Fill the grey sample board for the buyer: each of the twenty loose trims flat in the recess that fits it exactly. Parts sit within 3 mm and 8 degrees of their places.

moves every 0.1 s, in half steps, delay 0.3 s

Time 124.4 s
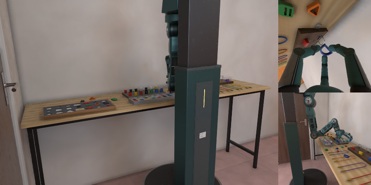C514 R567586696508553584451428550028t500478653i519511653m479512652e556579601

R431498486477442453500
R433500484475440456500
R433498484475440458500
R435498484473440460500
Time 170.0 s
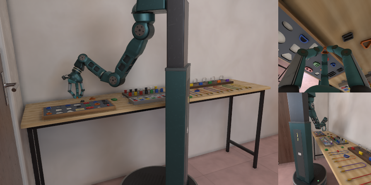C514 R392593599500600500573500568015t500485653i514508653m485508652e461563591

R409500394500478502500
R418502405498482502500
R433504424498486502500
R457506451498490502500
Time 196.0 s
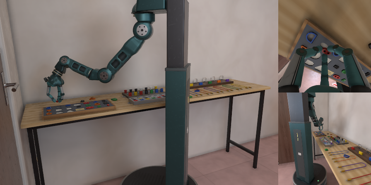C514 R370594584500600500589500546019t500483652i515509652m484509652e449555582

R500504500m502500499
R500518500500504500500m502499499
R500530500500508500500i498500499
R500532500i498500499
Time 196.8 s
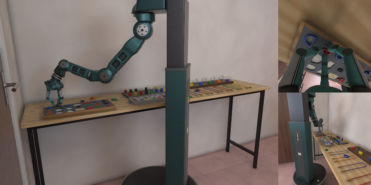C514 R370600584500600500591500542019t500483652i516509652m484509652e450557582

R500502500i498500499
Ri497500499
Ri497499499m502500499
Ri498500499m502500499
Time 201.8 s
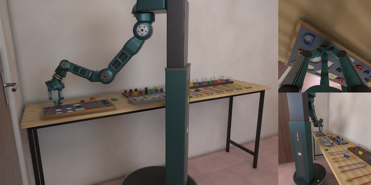C514 R372599584500600500591500542000t500493653i507504654m492505653e452558582

R573496611500524500500
R574500617500526500500t500496500i505503500m495503500
R574504615500526498500
R569510610500526498500
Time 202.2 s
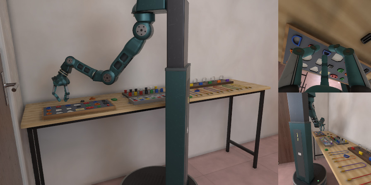C514 R381594599499600500595501532038t500472652i523513653m477513652e459562589

R556524587500520498500
R538532560502514500500
R520526529
hold
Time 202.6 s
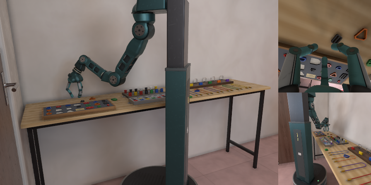C514 R396596623499600499599501514044t500470653i526515653m474515652e468566597

R498500500500500498500
hold
R500500500
R500504500
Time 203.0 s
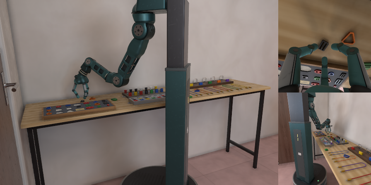C514 R400600628499600500600501510044t500470653i526515653m474515652e470566597

R500520500
R500534500
R502536500
R500526500
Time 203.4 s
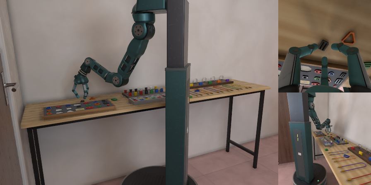C514 R400601628500600500600500510044t500470653i526515653m474515652e470567597

R500514500
hold
hold
Rt500505500i496497500m504498500
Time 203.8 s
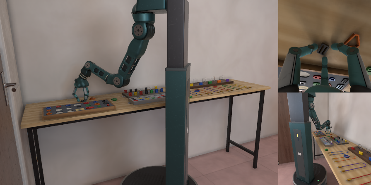C514 R400607628500600500600500510044t500470653i526515653m473515652e471567596

hold
Rt500505500m504498500
Rt500505500i495497500m504498500
Rt500505500m504498500
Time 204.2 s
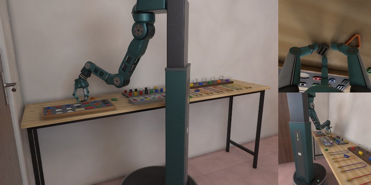C514 R400607628500600500600500510038t500473653i524514653m476514652e471568596

Rt500501500i498499500m499500500
Rt500502499i498499499m502499499
hold
R500500500
R500496500
R500478496
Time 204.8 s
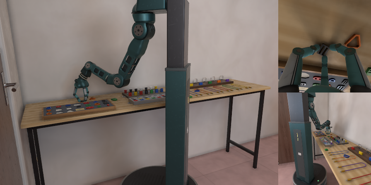C514 R400607628500600500600500510034t500475653i522513653m477513652e471568596

R497452492
R494438464500494502500
R487442421500488500500
R482460383500482498500
R479480365500478498500
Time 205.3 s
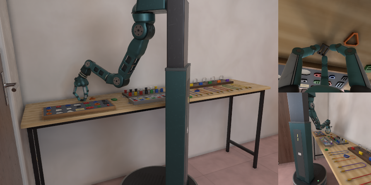C514 R400601627500600500600500510034t500476653i522513653m477513652e470567596

R477494361500476500500
R477500361500476500500
R480502375498478500500
R485506397498482500500
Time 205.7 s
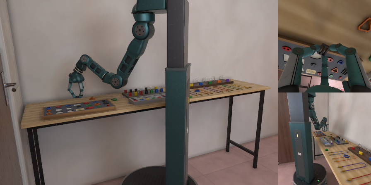C514 R396594603500600500597500523034t500476653i522513653m477513652e467568586

R490506433498488500500
R496504468
hold
R500500502
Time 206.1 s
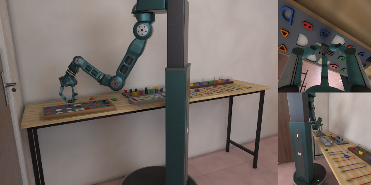C514 R392594579500600500593500537034t500476653i522513653m477513652e466568578

hold
R500508500
R498524500
R500534500500498500500
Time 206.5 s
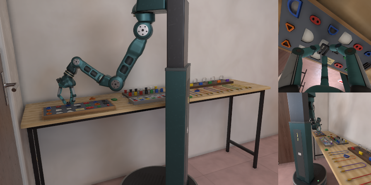C514 R392594577500600500592500538034t500476653i522513653m477513652e466568578

R500530500
R500518500
R500510500
R500506500
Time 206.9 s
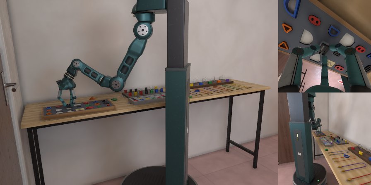C514 R392599577500600500592500539034t500476653i522513653m477513652e468569578

hold
hold
Rt500501499i498500499
Rt500501500i499500500m501500500
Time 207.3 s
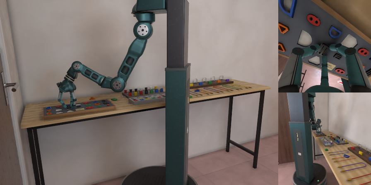C514 R392601577500600500592500539034t500476653i522513653m477513652e468570578

Rt500499500i501500500m499500500
Rt500499500i501501500m499501500
Rt500498500i502501500m498501500
Rt500497500i503502500m497502500
Rt500493500i505503500m495503500
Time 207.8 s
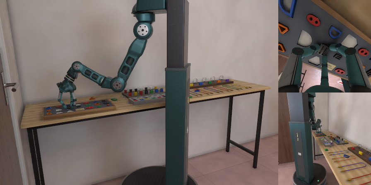C514 R392601577500600500592500539035t500475653i522513653m477513653e468570578

Rt500492500i506503500m494503500
Rt500495500
hold
R500496502
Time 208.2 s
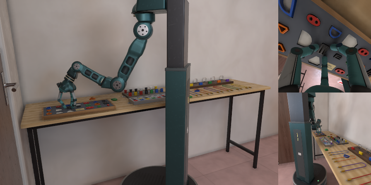C514 R392601577500600500592500539044t500470653i526515652m473515653e468570578

R507480508500502500500
R519464517500506500500m501500500
R545466541500516500500
R571478568500524500500m501499500
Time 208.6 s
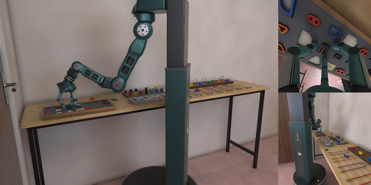C514 R392601577500600500592500539051t500466653i529517652m470517653e468569578

R588488583500530500500
R594496586500534498500
R594500588500538498500
R592502588502540498500
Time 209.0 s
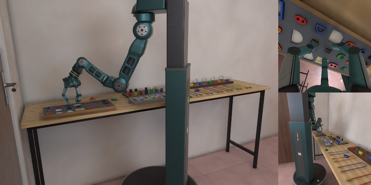C514 R402595587499600500596501527051t500466653i529517652m471517652e476573581

R594502588502542498500
R594502588500544498500
R594500588500546498500
R592502588502548498500
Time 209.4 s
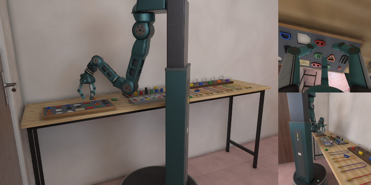C514 R422595605499600500600501500050t500466653i529517652m471517652e489577583

R592506586502548498500
R588512583502546498500
R568522564502538500500
R545532545502526500500
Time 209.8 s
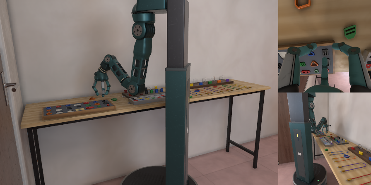C514 R441595623499600499595500468050t500466653i529517652m471517652e498578583

R522526523500514498500
hold
hold
hold
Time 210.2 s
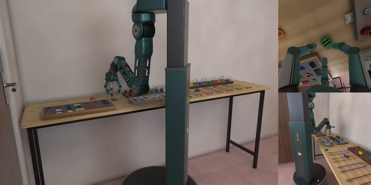C514 R454600635499600500584501446050t500466653i529517652m471517652e502579581

hold
R500518500
R500536500
R500538500
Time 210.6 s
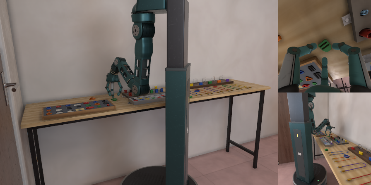C514 R454600635500600500584500445050t500466653i529517652m471517652e502579582

R500528500
R500514500
hold
hold
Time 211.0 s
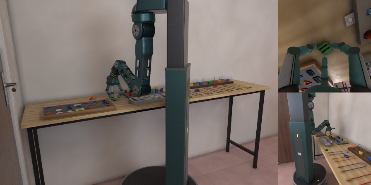C514 R454606635500600500584500445050t500466653i529517652m471517652e504579579

Rt500506500i496498500m504498500
hold
Rt500506500m504497500
Rt500506500i496498500m504497500
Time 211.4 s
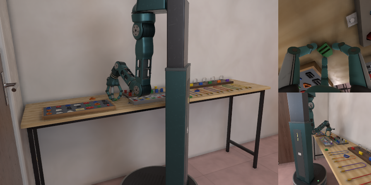C514 R454607635500600500584500445049t500467653i529516652m471516652e504579579

Rt500506500i496498500m504498500
Rt500506499i496498500m504497500
Rt500502499i498499499m502499499
hold
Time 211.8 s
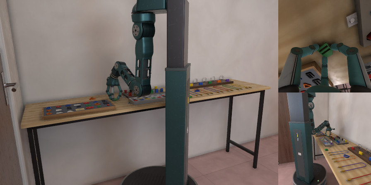C514 R454607635500600500584500445039t500474653i525514653m475514653e504579578

R502502500
R502496500
R500480498500498500500
R496460496500496500500
R477446483500484500500
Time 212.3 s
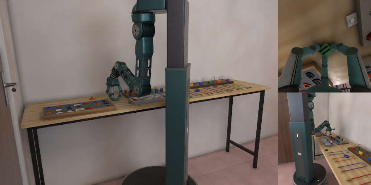C514 R454607635500600500584500445039t500474653i525514652m476514652e504579579

R450442465500462500500
R424452447500444500500
R410474434500434500500
R401490428500430500500
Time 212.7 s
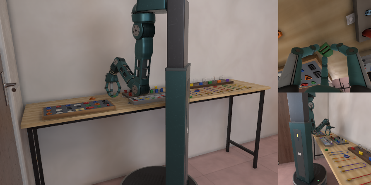C514 R449597632500600500590500457039t500474653i525514652m476514652e499578583

R399498424498428500500
R397500425498428500500
R397502425498430500500
R397502427498434502500
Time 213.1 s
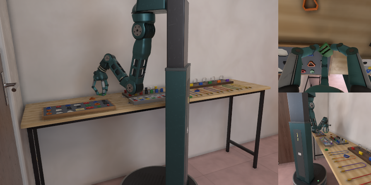C514 R430593618500600501600500504039t500474653i525514652m476514652e489576587

R399502426498438502500
R412502434500446502500
R428504447500458502500
R452506465498474502500
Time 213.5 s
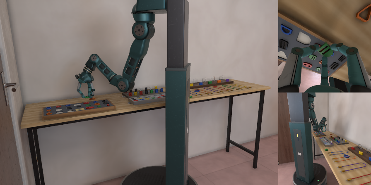C514 R408594602500600500587499550039t500474653i525514652m476514652e475571588

R479504485498488500500
hold
hold
R500500502
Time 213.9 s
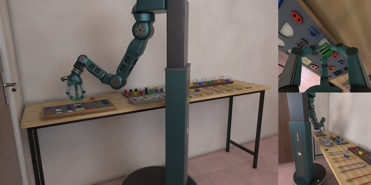C514 R398595594500600500574499567039t500474653i525514652m476514652e466567587

R498508500500502502500
R498524500500504502500
R500534498500504500500
R500530498
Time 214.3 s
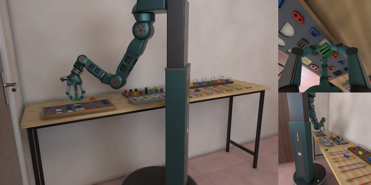C514 R398595594500600500574500567039t500474653i525514652m476514652e467567587

R500520500
R500512500
hold
hold
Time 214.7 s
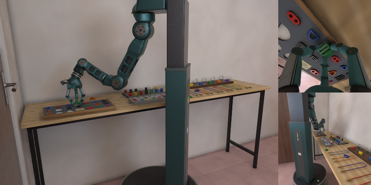C514 R398601594500600500576500565039t500474653i525514652m476514652e469569586

R500500500
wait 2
Rt500501500i499500500m501500500
Rt500501500
Rt500499500i501501500m499501500
Rt500498500i502501500m498501500
Rt500497500i502501500m497501500
Rt500496500i503502500m497502500
hold
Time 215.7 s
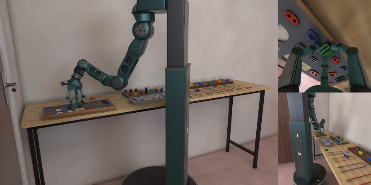C514 R398601594500600500576500565040t500474653i526515653m475514653e469569586

Ri504502500
hold
Ri504502500
R500486502500500502500
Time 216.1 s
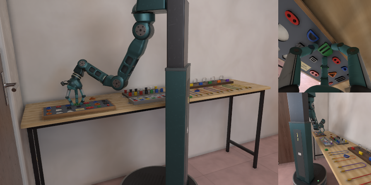C514 R398601594500600500576500565046t500469653i527516652m472516653e469569586

R502462506500498506500i503502501
R511442521505486518500t500499500i499500501m501500500
R527438546514468533500i497498501
R543448569525454542500i497498500
R551460581533452546500
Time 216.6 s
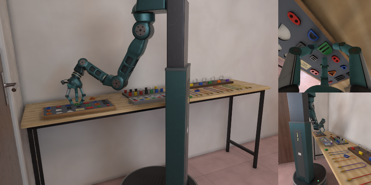C514 R398596595496600501575502567049t500469653i531518652m472516653e469569587

R556470589543454543500
R558476594553460539500
R560478596560466530500
R567482600564474524500
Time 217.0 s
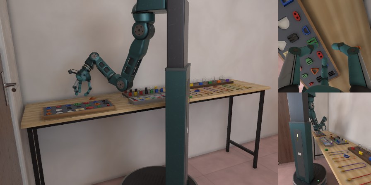C514 R406586610464593513549507587047t500468653i528516653m472516653e482574590

R573484602567482514500
R581488603568488504500
R585490599564494494500
R590492596559500484500
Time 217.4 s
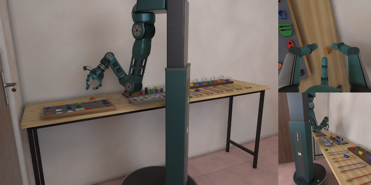C514 R419581631441571537530476592047t500468653i528516653m472516653e495577588

R596494592555506478500
R602496586550510471500
R607498579544512465500
R611500575538512461500
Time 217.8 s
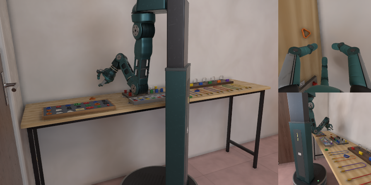C514 R437578651442552562523437574047t500468653i528516653m472516652e502578584

R615500571533514458500
R618500564529516454500
R620500556523516452500
R624500550515514449500
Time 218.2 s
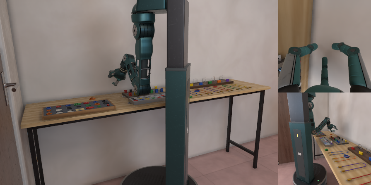C514 R459578668458543580509415551047t500468653i528516653m472516652e504579582

R627500546509514447500
R629502540504514446500
R630504532498512444500
R630502524490510443500
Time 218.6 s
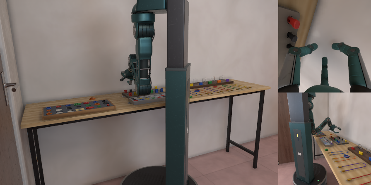C514 R485578679479542588483409539047t500468653i528516653m472516652e505578585

R631502518482506443500
R633504513474504444500
R635506507468498444500
R634504503460492446500
